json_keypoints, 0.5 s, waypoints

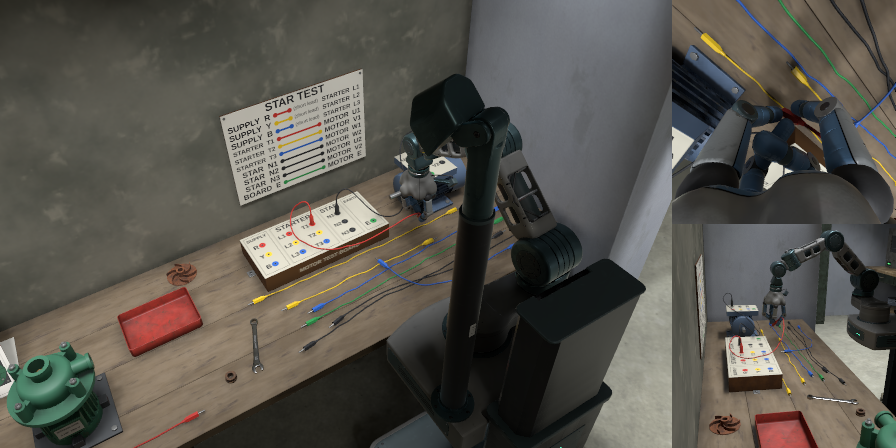R 521 -159 868, 8 -5 -100, 0 100 -5, 0, tips 0 -16 157, 26 0 161, 0 -23 98, 5 0 143. Base. Camera -532 624 2006, 67 -32 -67, -49 -87 -7
{"arm": {"points": [511.1, -152.9, 987.3, 520.6, -168.9, 868.3, 520.7, -148.9, 867.3], "thumb": [0.0, -15.6, 157.3], "index": [26.1, 0.0, 160.8], "middle": [0.0, -23.3, 98.4], "ring": [4.7, 0.0, 142.7]}, "base": [0.0, 0.0, 0.000]}

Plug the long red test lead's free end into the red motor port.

{"arm": {"points": [499.1, -177.3, 1080.5, 516.0, -189.7, 961.9, 523.2, -171.0, 962.7], "thumb": [0.0, -15.5, 157.3], "index": [12.0, 0.0, 155.5], "middle": [0.0, -23.4, 98.9], "ring": [12.5, 0.0, 136.7]}}
